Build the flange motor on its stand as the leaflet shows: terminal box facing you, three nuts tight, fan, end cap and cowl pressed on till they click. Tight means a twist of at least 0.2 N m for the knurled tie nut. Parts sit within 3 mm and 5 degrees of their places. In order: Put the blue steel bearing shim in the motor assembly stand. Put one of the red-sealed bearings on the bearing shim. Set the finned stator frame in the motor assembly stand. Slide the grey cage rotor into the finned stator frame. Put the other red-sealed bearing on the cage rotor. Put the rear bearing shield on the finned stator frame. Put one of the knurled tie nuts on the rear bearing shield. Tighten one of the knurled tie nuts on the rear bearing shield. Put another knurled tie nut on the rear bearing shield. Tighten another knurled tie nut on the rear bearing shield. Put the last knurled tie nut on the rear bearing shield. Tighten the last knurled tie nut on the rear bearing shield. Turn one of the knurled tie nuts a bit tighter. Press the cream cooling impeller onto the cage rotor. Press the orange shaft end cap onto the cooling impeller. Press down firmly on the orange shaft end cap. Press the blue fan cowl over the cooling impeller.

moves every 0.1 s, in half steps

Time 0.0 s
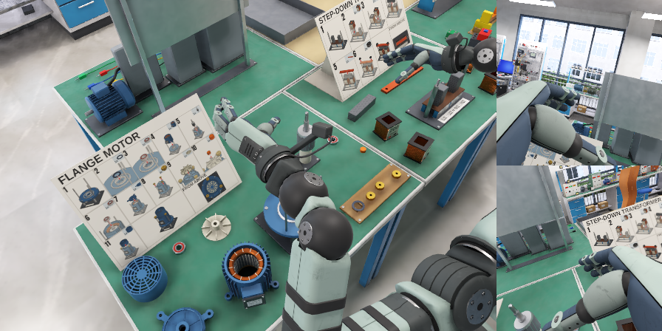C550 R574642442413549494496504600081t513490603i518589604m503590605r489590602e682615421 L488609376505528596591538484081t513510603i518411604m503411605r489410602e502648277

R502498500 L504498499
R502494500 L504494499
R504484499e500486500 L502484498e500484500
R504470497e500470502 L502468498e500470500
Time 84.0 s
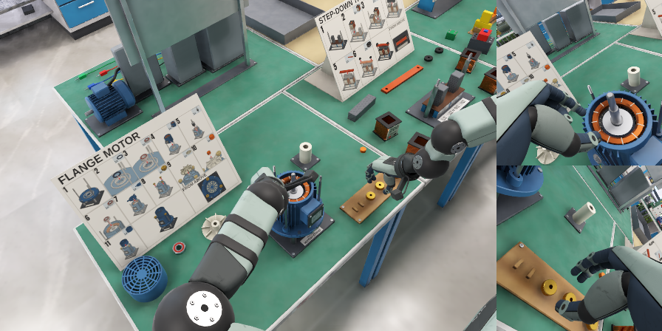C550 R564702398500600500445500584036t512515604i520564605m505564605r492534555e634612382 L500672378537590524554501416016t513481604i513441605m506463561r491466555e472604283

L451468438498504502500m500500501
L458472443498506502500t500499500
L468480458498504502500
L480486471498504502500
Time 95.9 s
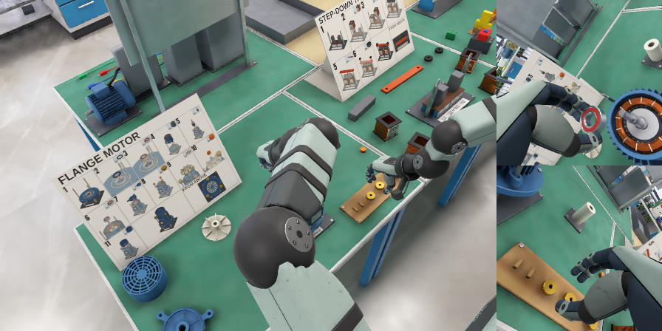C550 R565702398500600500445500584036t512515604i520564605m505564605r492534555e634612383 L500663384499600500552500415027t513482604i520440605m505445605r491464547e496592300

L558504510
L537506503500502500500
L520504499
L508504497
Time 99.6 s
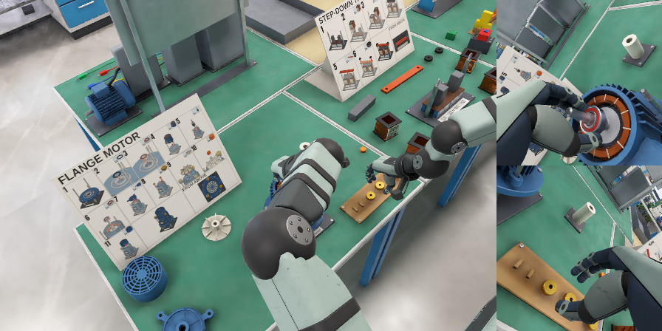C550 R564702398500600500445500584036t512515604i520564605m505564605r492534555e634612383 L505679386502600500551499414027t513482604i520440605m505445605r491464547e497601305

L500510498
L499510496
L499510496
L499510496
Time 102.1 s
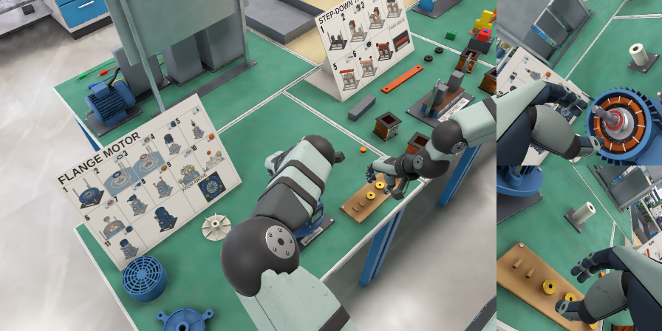C550 R565702398500600500445500584036t512515604i520564605m505564605r492534555e634612383 L502669382509599505551500414042t513488605i520433605m505434605r491466553e489596297

L436468434516500471500m500498500
L424492420516500473500
L417514411513500478500
L416534407509500489500e428544391
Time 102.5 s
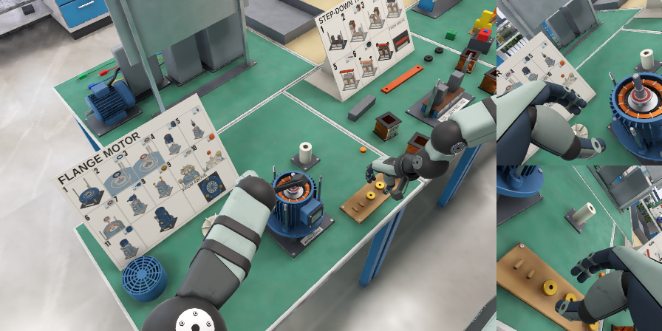C550 R564701398500600500445500584036t512515604i520564605m505564605r492534555e634612382 L488667367527595516551500414045t512490605i520432605m505432606r491466555e469598274

L419544411502500498500e448544404
L421552412495498507500
L421554414492498513500
L423556414490500518500
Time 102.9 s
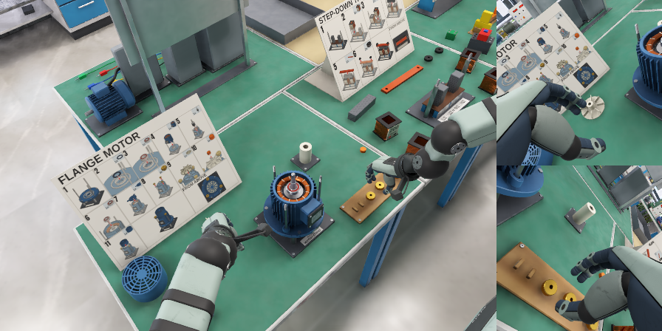C550 R564701398500600500445500584036t512515604i520564605m505564605r492534555e634612382 L470678348524596514551500414045t512490605i520432605m505432605r491466555e461606255

L423558414490500518500
L423558414488500518500
L423558414488500518500e492530445
L426556418490498518500e494534446
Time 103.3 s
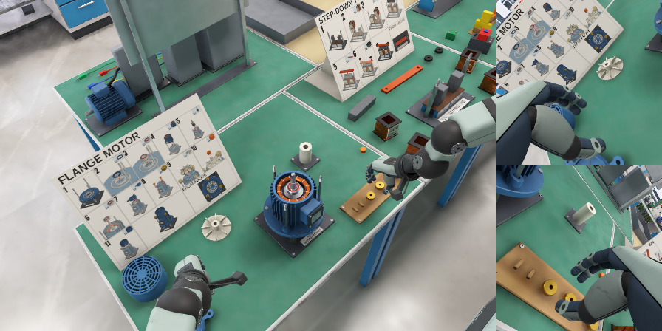C550 R564701398500600500445500584036t512515604i520564605m505564605r492534555e634612382 L454690330512599507551500414045t512490605i520432605m505432605r491466555e459611242

L431552423492498515500e497532452
L442544433492500513500e500524460
L454534446493500511500
L468524462495500507500
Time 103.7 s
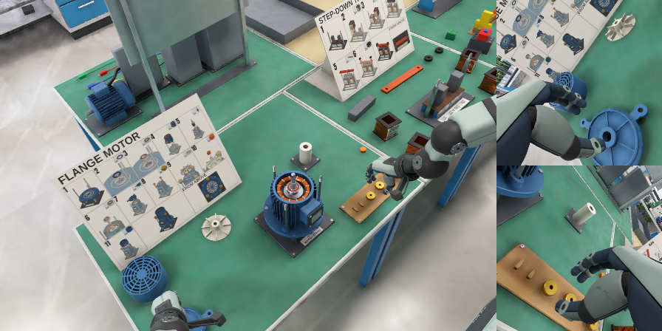C550 R564701398500600500445500584036t512515604i520564605m505564605r492534555e634612382 L441700316502600502551500414045t512490605i520432605m505432605r491466555e459617233

L480516475497500505500
L490506489
L497502496
hold
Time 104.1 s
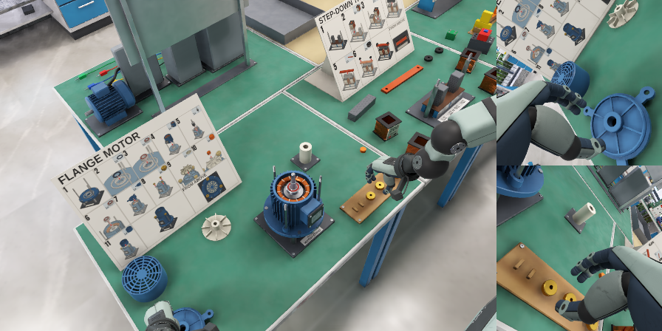C550 R564701398500600500445500584036t512515604i520564605m505564605r492534555e634612382 L438702313500600500551500414045t512490605i520432605m505432605r491466555e459618231

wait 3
L504498499
hold
hold
L502498500
hold
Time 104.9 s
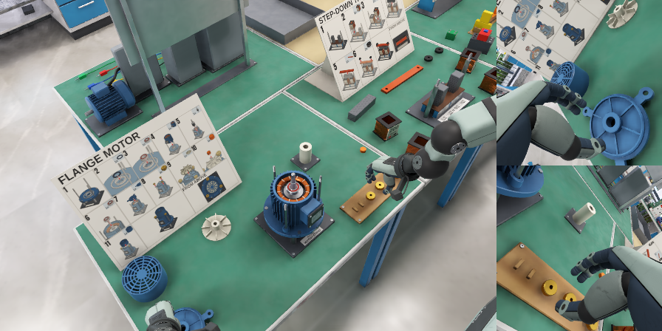C550 R564701398500600500445500584036t512515604i520564605m505564605r492534555e634612382 L438702313500600500551500414045t512490605i520432605m505432605r491466555e459618231

hold
L503514504
L503532510500502502500
L504550514
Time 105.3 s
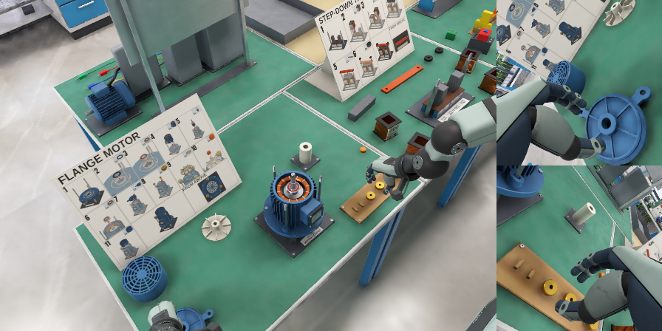C550 R564701398500600500445500584036t512515604i520564605m505564605r492534555e634612382 L438707315500600500551500414045t512490605i520432605m505432605r491466555e458619234

L504556514500504500500
L503544508
L502524502
L502508500
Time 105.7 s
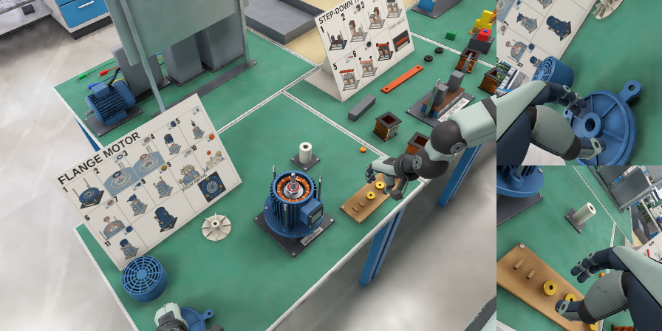C550 R564701398500600500445500584036t512515604i520564605m505564605r492534555e634612382 L438715316500600500549500413045t512490605i520432605m505432605r491466555e457622239

L502502498
hold
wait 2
L502502498
L502504498
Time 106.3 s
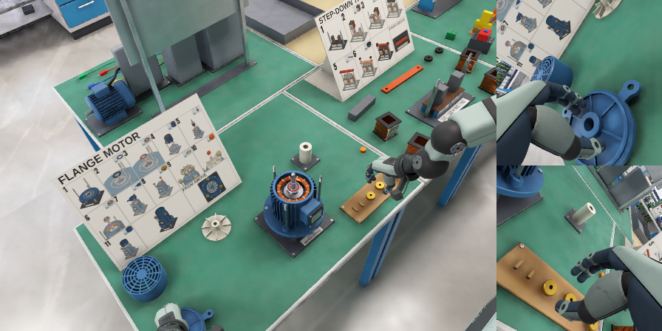C550 R564701398500600500445500584036t512515604i520564605m505564605r492534555e634612382 L438715316500600500549500413045t512490605i520432605m505432605r491466555e457623239

L502506498
L502506500
L502498498
L502498498
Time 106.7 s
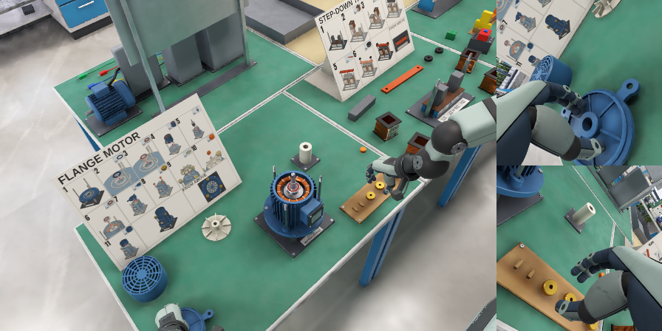C550 R564701398500600500445500584036t512515604i520564605m505564605r492534555e634612382 L438716316500600500549500413046t512490604i520432605m505432605r491466555e457623239

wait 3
Lm500499500
Lt500499500i500501500m500501500
Lt500495500i500504500m500505500
Lt500495500i500505500
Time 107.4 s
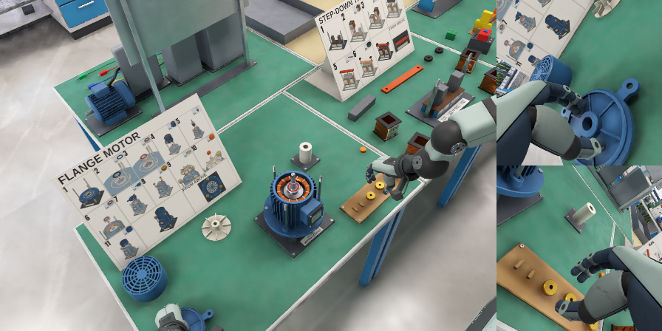C550 R564701398500600500445500584036t512515604i520564605m505564605r492534555e634612382 L438716316500600500549500413045t512490604i520432605m505432605r491466555e457623239

L502500498t500495500i500505500m500505500
Lt500496500i500505500m500505500
Lt500496500i500505500m500505500
Lt500496500i500505500m500505500
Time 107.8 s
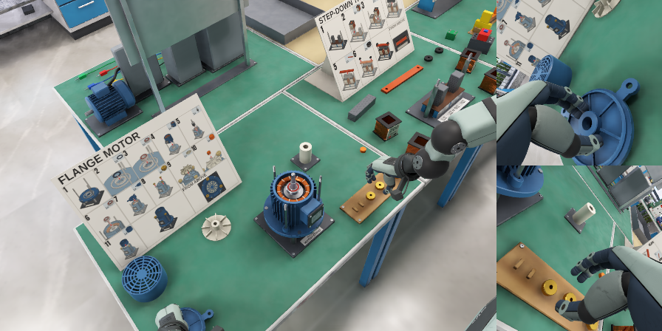C550 R564701398500600500445500584036t512515604i520564605m505564605r492534555e634612382 L439716316500600500549500413032t512485605i520439605m505440605r491466555e457623239

Lt500495500i500505500m500505500
Lt500495500i500505500m500505500
Lt500498500i500501500m500501500
Lt501489498i499505499m500504498r500500499
Lt502480494i499508497m500508496r500500498
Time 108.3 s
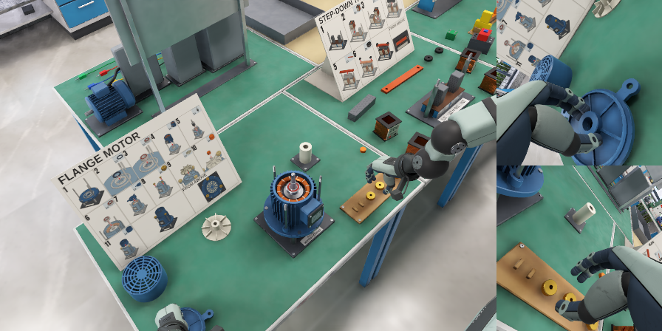C550 R564701398500600500445500584036t512515604i520564605m505564605r492534555e634612382 L438716316500600500549500413027t512483605i520443606m505443606r491466555e457623239

Lt502476492i499511496m499511495
Lt502477493m499510496r500500498
Lt502477493i498512497m499512496r500500498
Lr500500498
Lr500500498
hold
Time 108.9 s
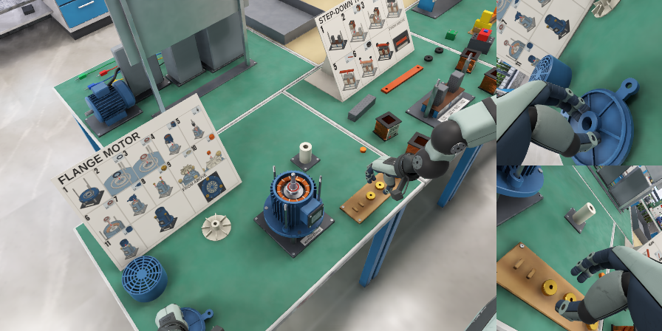C550 R564701398500600500445500584036t512515604i520564605m505564605r492534555e634612382 L438716316500600500549500413024t512481604i520444605m505444605r492466551e457623239

L500498500r500500498
L502494500
L504482501m500511496r500499498
L507470505
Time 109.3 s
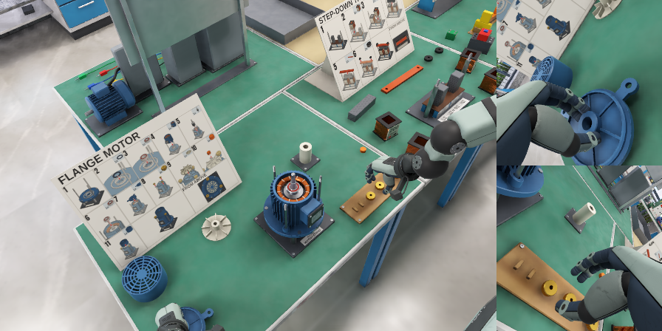C550 R564701398500600500445500584036t512515604i520564605m505564605r492534555e634612382 L439714317500600500549500413024t512481604i520444605m505444605r491466549e457622239

L516452516500502500500
L528438524r500499499
L540426539500504500500
L551418549500506500500
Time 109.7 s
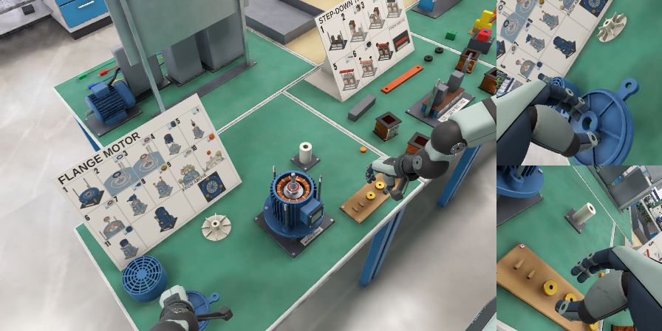C550 R564701398500600500445500584036t512515604i520564605m505564605r492534555e634612382 L445701323500600500547500412024t512481604i520444605m505444605r491465548e458616240

L561412558500508500500
L568410565500508500500
L572410569500508500500e517450560
L572410569500508500500
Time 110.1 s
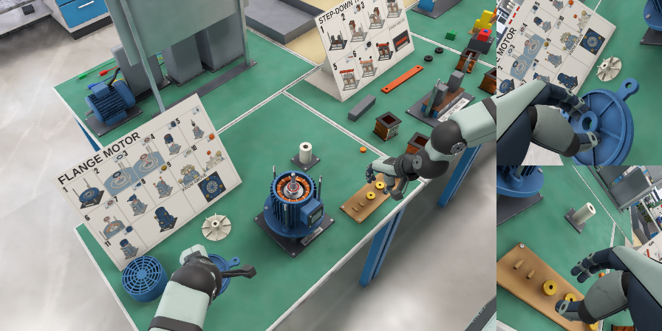C550 R564701398500600500445500584036t512515604i520564605m505564605r492534555e634612382 L459683337500600500542500409024t512481604i520444605m505444605r491465548e460605250

L572412569500508500500
L572414569500508500500
L575422570500510500500
L577432574500510500500
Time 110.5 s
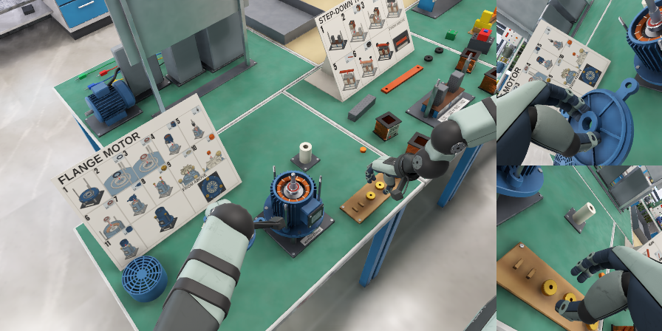C550 R564701398500600500445500584036t512515604i520564605m505564605r492534555e634612382 L474666352500600500536500407024t512481604i520444605m505444605r491465548e468594264

L580446578500512500500e545478576
L582460581502514500500
L586474583502514500500
L589484584502514500500
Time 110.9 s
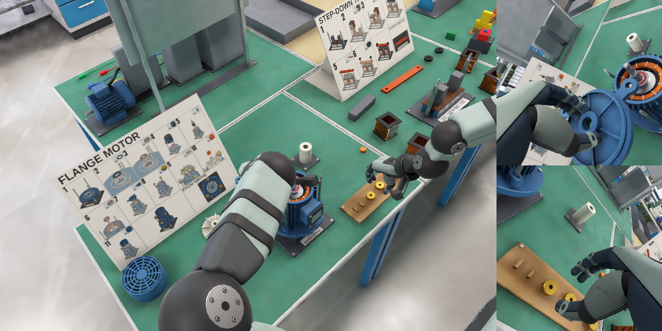C550 R564702398500600500445500584036t512515604i520564605m505564605r492534555e634612382 L491659370499600500527500404024t512481604i520444605m505444605r491465548e478589281

L582494577500514500500
L570498567500512500500
L554500551500510500500
L540504537502508500500
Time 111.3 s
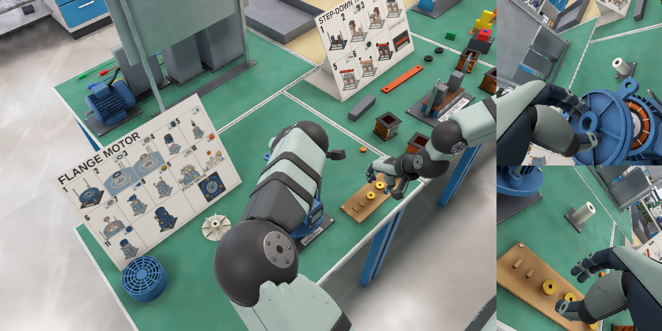C550 R565702398500600500446500584036t512515604i520564605m505564605r492534555e634612382 L504659383499600499520499402024t512481604i520444605m505444605r491465548e491591295

L523506521
L511504509
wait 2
L499498496
hold
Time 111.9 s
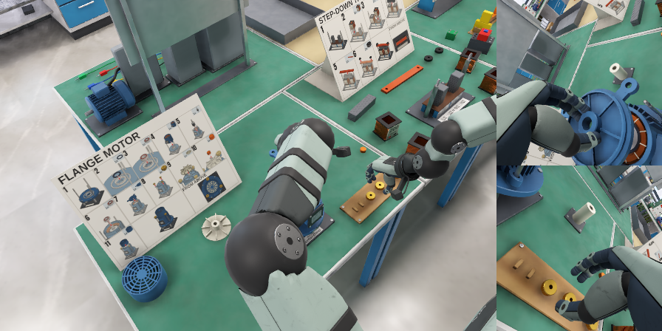C550 R564702398500600500445500584036t512515604i520564605m505564605r492534555e634612382 L508661387499600500518500402024t512481604i520444605m505444605r491465548e493592298

L499498496
L499498494
hold
hold
L499498496
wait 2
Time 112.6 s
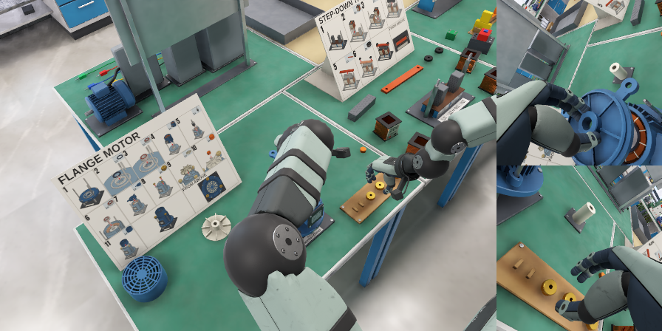C550 R564702398500600500445500584036t512515604i520564605m505564605r492534555e634612382 L507661386499600500518500402024t512481604i520444605m505444605r491465548e493592298

hold
L497498496500502498500
L497500496
L497502496502502500500
L497510496502502500500
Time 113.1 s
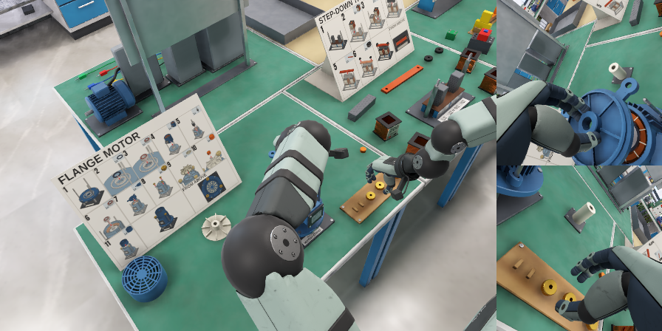C550 R564702398500600500445500584036t512515604i520564605m505564605r492534555e634612382 L507662386500600500517500401024t512481604i520444605m505444605r491465548e492593298

L497520496502502500500e489520506
L500530498
L500534498
L499528496
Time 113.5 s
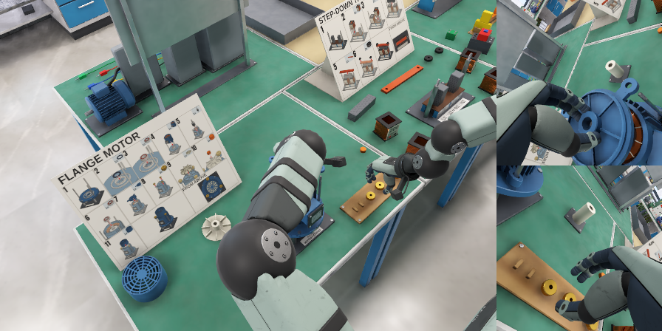C550 R564702398500600500445500584036t512515604i520564605m505564605r492534555e634612382 L507668387500600501516501401024t512481604i520444605m505444605r491465548e490597299

L501518496
hold
hold
hold
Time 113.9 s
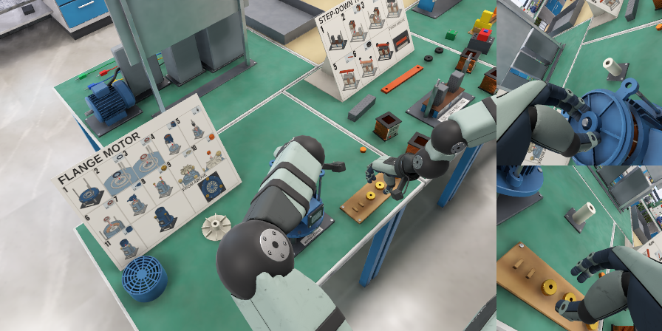C550 R564702398500600500445500584036t512515604i520564605m505564605r492534555e634612382 L507671386500600501516501401024t512481604i520444605m505444605r491465548e490598299

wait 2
L499500496
L499504496500502500500
L501506496
L500508498
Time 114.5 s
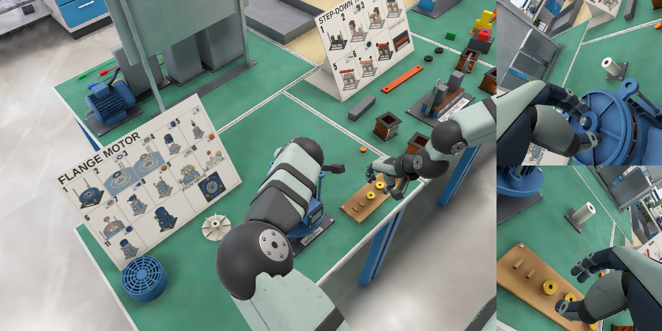C550 R564702398500600500445500584036t512515604i520564605m505564605r492534555e634612382 L507672386500600501515501401024t512481604i520444605m505444605r491465548e490598299

L502510498
L499510496
L501508496
L499508496
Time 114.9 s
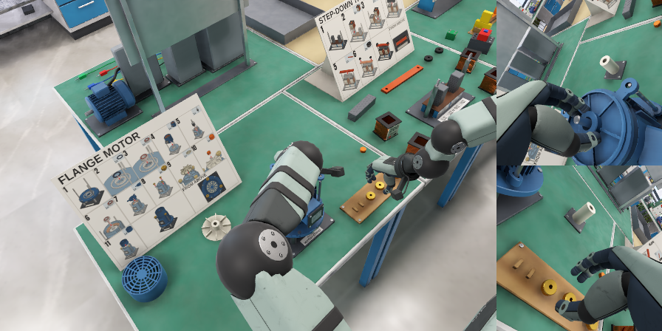C550 R564702398500600500445500584036t512515604i520564605m505564605r492534555e634612382 L507675386500600501515501401024t512481604i520444605m505444605r491465548e490600300

L501508496
L499508496
L499508496
L500510498
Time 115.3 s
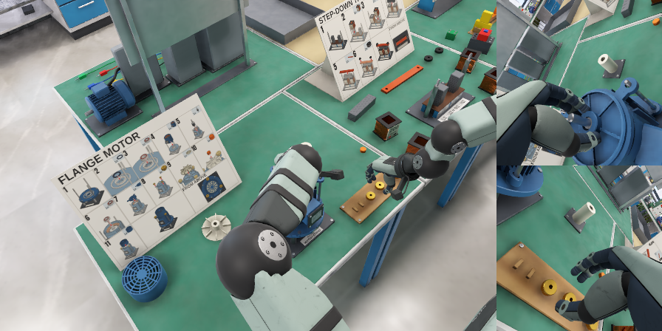C550 R564702398500600500445500584036t512515604i520564605m505564605r492534555e634612382 L507677386500600501515501401024t512481604i520444605m505444605r491465548e489601300

L501510496
L499508496
L499498496
hold
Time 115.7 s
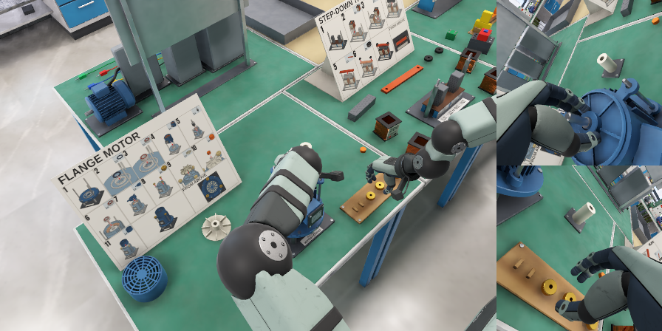C550 R564702398500600500445500584036t512515604i520564605m505564605r492534555e634612382 L507678386500600501515501401024t512481604i520444605m505444605r491465548e489602301

Lt501477493i498513496r500499499
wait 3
Lt501482495i499510497m500509496
L499496496t500494499i500503499m500503499
Lt500501500i500499500m500499500
L499494496
Li500499500m500499500
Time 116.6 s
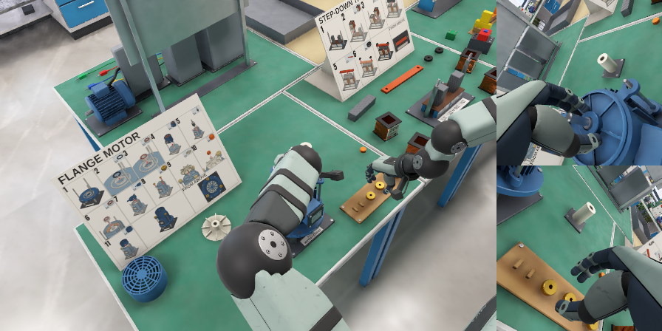C550 R564702398500600500445500584036t512515604i520564605m505564605r492534555e634612382 L507677386500600501515501401028t512483605i520442606m505443606r491464547e489601300

L501494496t500501500
Lt500503500i500497500m500497500
L500494498t500506500i499493500m500492500r500501503
L500484498t500503500i500494500m500494500r500502505
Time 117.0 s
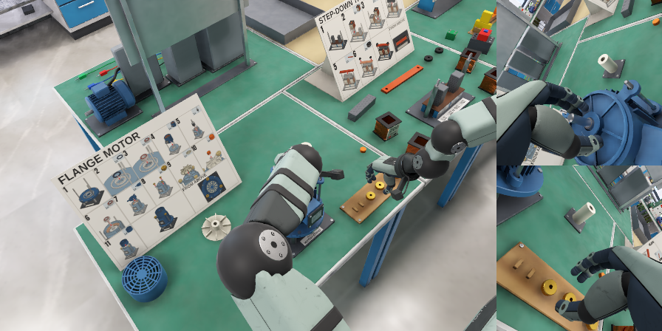C550 R564702398500600500445500584036t512515604i520564605m505564605r492534555e634612382 L507677386500600501515501401034t512485605i520439606m505439606r491464547e489601300

L499470496r500502505
L494454489502496498500r500501505
L487444480505492493500t501499500r500501504
L473440463508486487500
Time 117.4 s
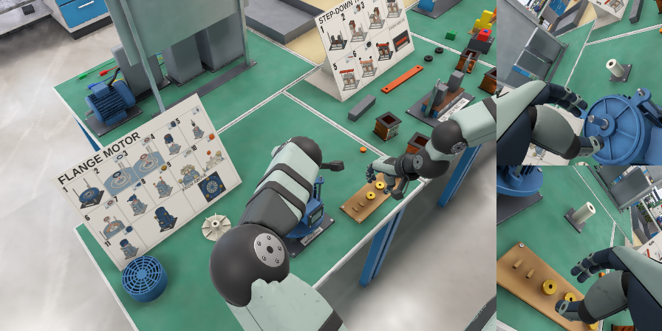C550 R565702398500600500445500584036t512515604i520564605m505564605r492534555e634612382 L506668385502600503518502402039t512487604i520435606m505435606r492466554e488596297

L458446445511478480500
L439460424516468471500r500500501
L426480407518460467500e409518386
L416494395520456467500e416530375
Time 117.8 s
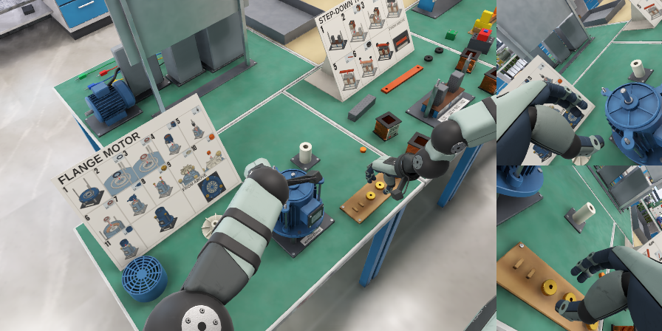C550 R564702398500600500445500584036t512515604i520564605m505564605r492534555e634612382 L493660368521596518544507410038t513486604i520435606m505435606r492466555e473595277

L414506389518452469500e431534370
L415512387512452474500e450534374
L417516386509452480500e467534381
L418516390506452485500e481532392
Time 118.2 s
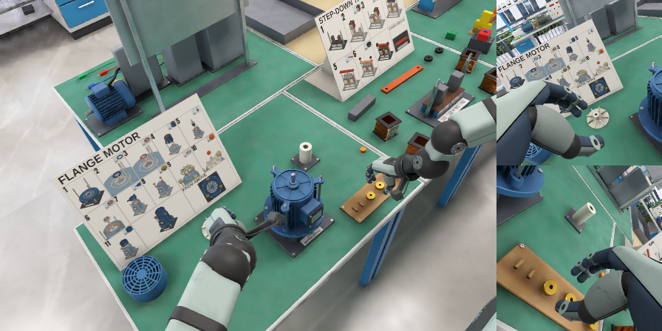C550 R564701398500600500445500584036t512515604i520564605m505564605r492534555e634612382 L475662345528589537573505432038t513486604i520435606m505435606r492466556e462601250

L423518396503454490500e491530404
L435516410501460492500
L447514427501468494500
L462508449499478496500
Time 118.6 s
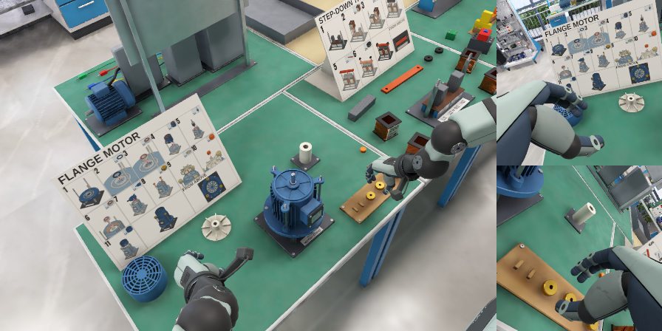C550 R564701398500600500445500584036t512515604i520564605m505564605r492534555e634612383 L462666328522587545589501454038t513486604i520435606m505435606r492466556e461607232

L477506467499486496500
L490502485
L497500494500498500500
hold
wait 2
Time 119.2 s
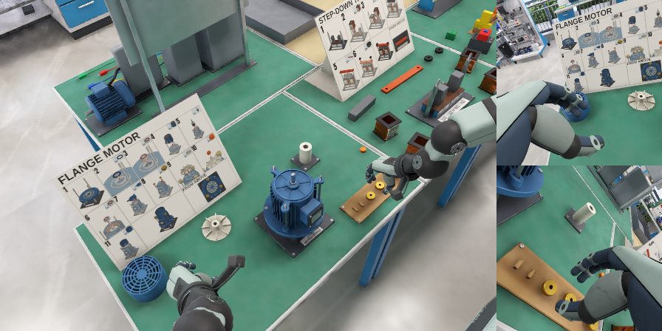C550 R564701398500600500445500584036t512515604i520564605m505564605r492534555e634612383 L459666325521586546591500458038t513486604i520435606m505435606r492466556e461609228

hold
L504498499
L504498501
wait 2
L502498498
hold
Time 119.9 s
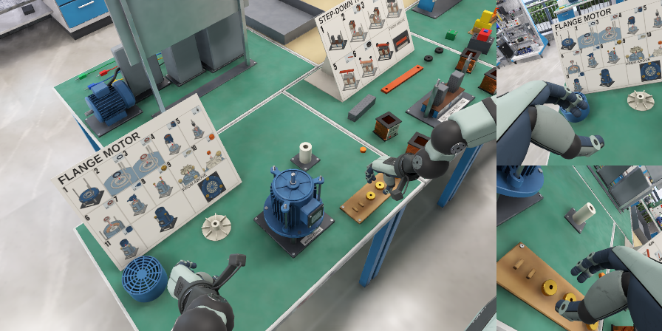C550 R564701398500600500445500584036t512515604i520564605m505564605r492534555e634612383 L460666326521586546591500458038t513486604i520435606m505435606r492466556e461609228

R500504500
R496516503
R495532505
R491548507
